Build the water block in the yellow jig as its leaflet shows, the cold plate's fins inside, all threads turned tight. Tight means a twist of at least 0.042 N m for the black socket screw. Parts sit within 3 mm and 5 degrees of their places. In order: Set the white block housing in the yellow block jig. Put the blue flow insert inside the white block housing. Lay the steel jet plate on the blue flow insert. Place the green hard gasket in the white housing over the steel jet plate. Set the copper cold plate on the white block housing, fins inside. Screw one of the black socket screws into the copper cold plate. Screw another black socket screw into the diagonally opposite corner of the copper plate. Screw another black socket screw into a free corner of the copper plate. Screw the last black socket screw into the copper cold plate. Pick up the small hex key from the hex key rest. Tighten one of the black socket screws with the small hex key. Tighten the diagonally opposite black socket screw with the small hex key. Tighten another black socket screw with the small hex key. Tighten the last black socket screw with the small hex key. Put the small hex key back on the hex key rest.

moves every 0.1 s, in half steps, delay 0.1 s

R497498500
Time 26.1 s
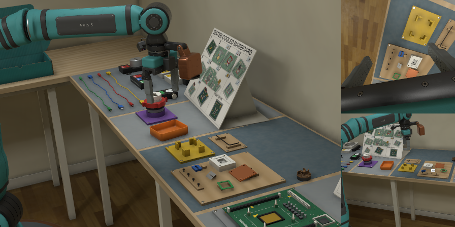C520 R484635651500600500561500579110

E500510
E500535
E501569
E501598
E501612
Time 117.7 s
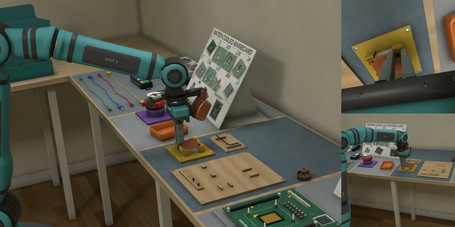C520 R493682672500600500465500594013

R498496499500352500500
R497498500500350500500
R497498500500350500500
R497498499500350500500
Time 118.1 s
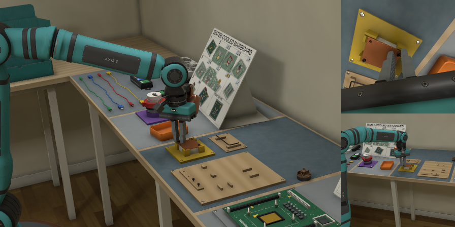C520 R493682672500600499408500540013

R497496499500350500500
R498496500500350502500
R498496500500350502500
R498498499499352502500
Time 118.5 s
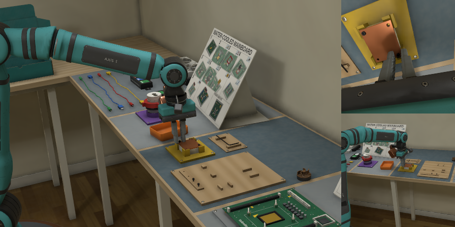C520 R493682672500600500408500461013

R498498499500358500500
R497498500500376500500
R497498500500402500500
R497498499500438500500
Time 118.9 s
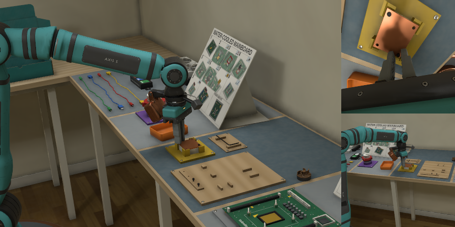C520 R493682672500600500458500409013

hold
hold
R498496500
hold
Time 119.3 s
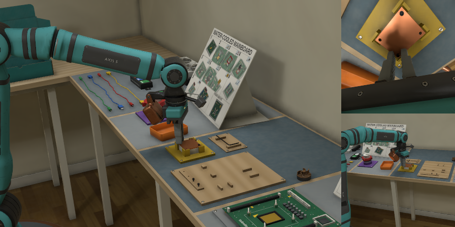C520 R493682672500600500477500403013

R498496500500500500500
hold
R496498501500506500487
R496498501500530500500
R496496501500560500500
R498496501500596500500
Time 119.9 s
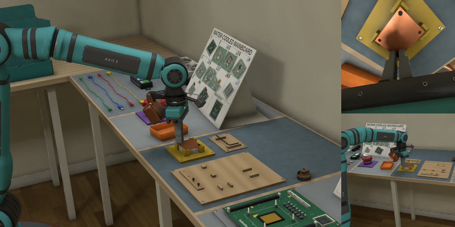C520 R493682672500600500466500406005

R498496501500622500500
R497496499500640500500
R497496500502646499500
R497496500501648499500
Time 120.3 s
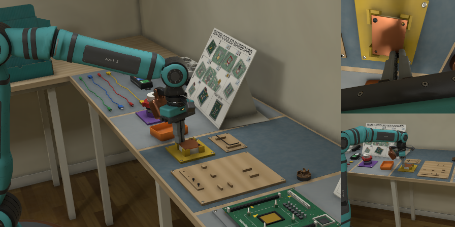C520 R493682672499600500420499440005

R497496501501648498500
R497496501500650500500
R498496502500650500500
R498496500500650498500
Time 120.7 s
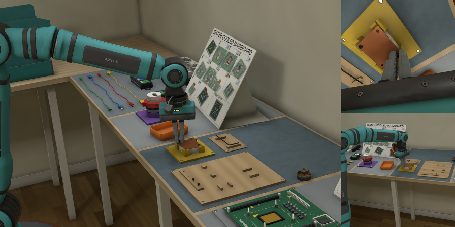C520 R493682672499600500401499516005

R498496501499650498500
R498496501499650498500
R498496501499650498500
R499496502498648499500
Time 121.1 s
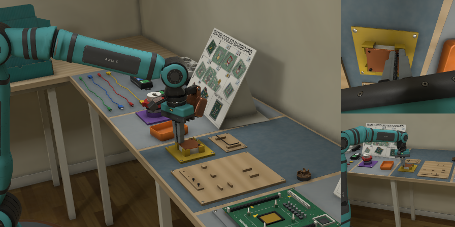C520 R493682672499600500452500588005

R498496499500648500500
R498496499501648498500
R498496500500650498500
R498496500500650498500
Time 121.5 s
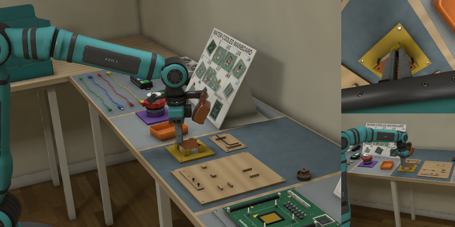C520 R493682672500600500520500598005

R498496501500650500500
R498496501500650500500
R497496500500650500500
R498496499500650500500
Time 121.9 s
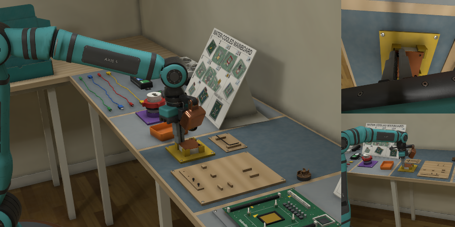C520 R493682672500600500585500553005

R498496499500650500500
R498496499500648500500
R498496500500648500500
R498496500500648500500
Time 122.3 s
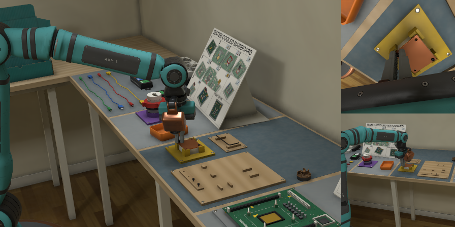C520 R493682672500600500597500476005

R498496501500648500500
R497496499500634500500
R497496500500610500500
R497496500500556500500
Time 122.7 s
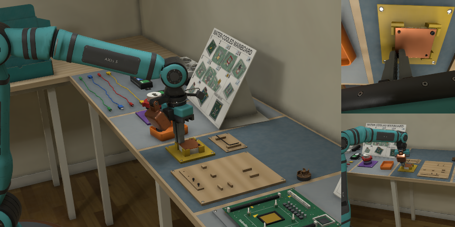C520 R493682672500600500553500415005

R497496501500498500510
R498496499500436500507
R498496499500392500500
R498498499500366500500
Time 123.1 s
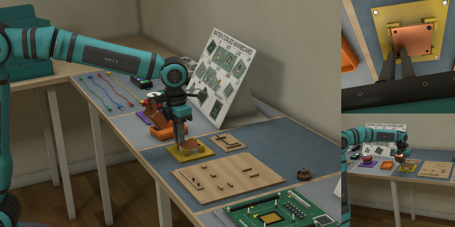C520 R493682672500600500553500415012

R497498500500354500500
R497496500500352500500
R497496499500350500500
R497496499500350500500
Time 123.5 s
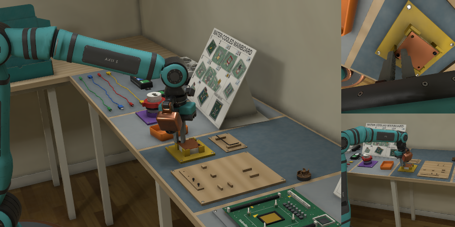C520 R493682672500600500597500476012

R498498500500350500500
R498498500500352500500
R498496501501352498500
R498496499501352498500
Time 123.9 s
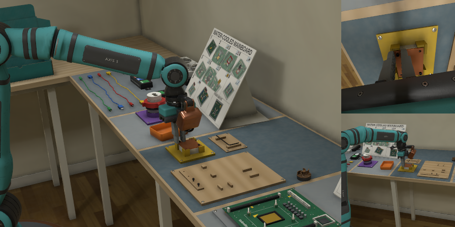C520 R493682672499600500585501553012

R497496500501350498500
R497498500500350500500
R497498499500350500500
R497498499500350500500
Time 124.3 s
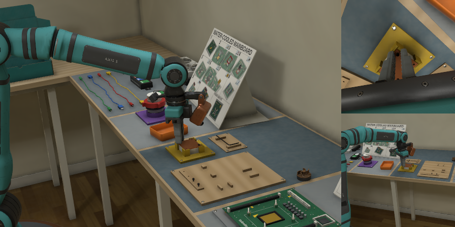C520 R493682672500600500521500598012

R498496498500350500500
R498496500500350500500
R498496499500350500500
R497498501500352500500
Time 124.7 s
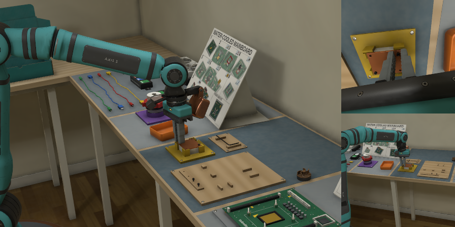C520 R493682672500600500435500576012

R497498500500352500500
R497498500501352502500
R497496499501350502500
R498496499500350500500
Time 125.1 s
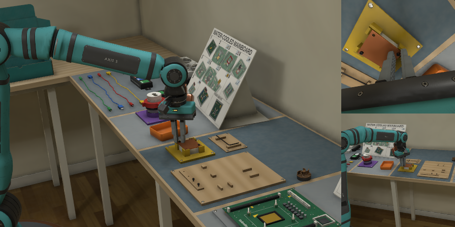C520 R493682672500600500401500517012

R498496500500350500500
R498498500500350500500
R497498501500350500500
R498498499500360500500
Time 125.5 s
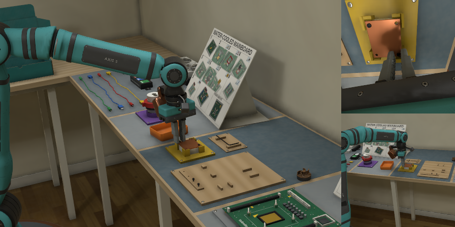C520 R493682672500600500420500440012

R497496500500380500500
R497496500500410500500
R497498499500446500500
R498498501500474500500
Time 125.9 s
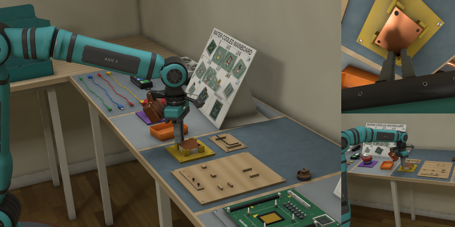C520 R493682672500600500474500403012

hold
hold
hold
R496496499500524500487
R496498499500552500500
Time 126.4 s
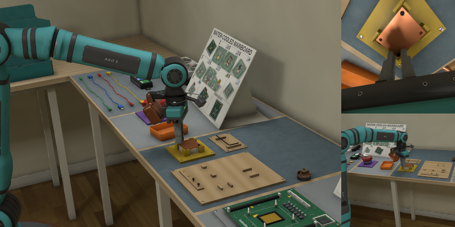C520 R493682672500600500477500403012

R496498499500592500500
R498498501500620500500
R497498499500638500500
R497498499500646500500
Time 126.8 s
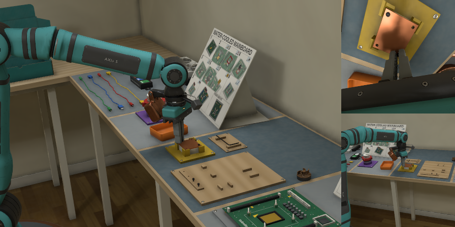C520 R493682672500600500443500418005

R497498500500648500500
R497498501500648500500
R497498501500650500500
R498498502500650498500
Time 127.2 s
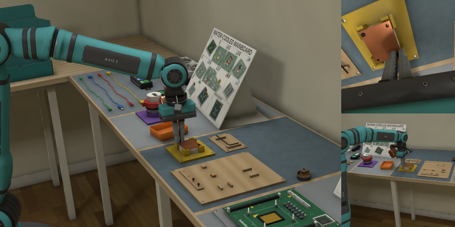C520 R493682672500600500402500482005

R498498500500650498500
R498498500500650498500
R498498501500648500500
R498496501500650500500
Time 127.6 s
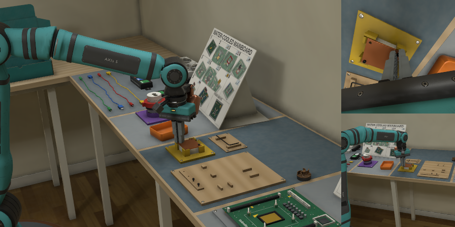C520 R493682672500600500419500559005

R497496500500648500500
R497496501498650499500
R498496499498650499500
R498496500498650500500
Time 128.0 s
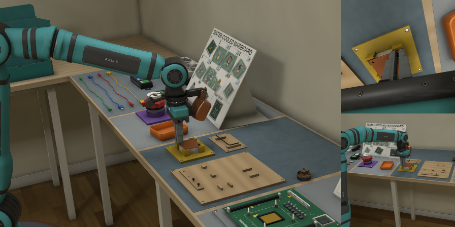C520 R493682672500600500496500600005

R498496500500650500500
R498496501499648498500
R497498499499648498500
R497496500500648500500
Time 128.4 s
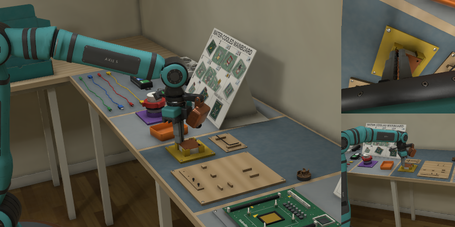C520 R493682672500600500562500578005

R497496500500650500500
R498496499500650500500
R498496499500650500500
R498496500500650500500
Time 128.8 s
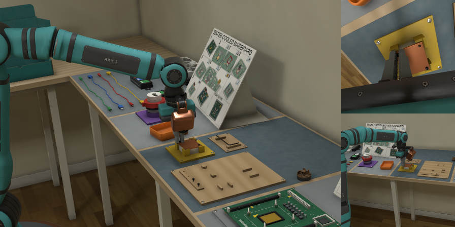C520 R493682672500600500600500510005

R498496500500650500500
R498496501500650500500
R497496499500636500500
R497496500500616500500
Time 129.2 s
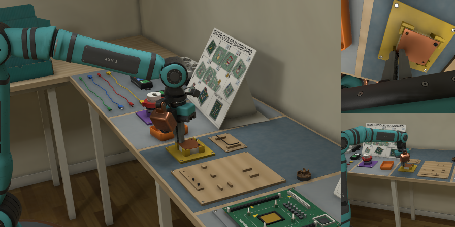C520 R493682672500600500576500435005

R497496500500568500500
R497496501500510500510
R498496499500446500508
R498496499500398500500
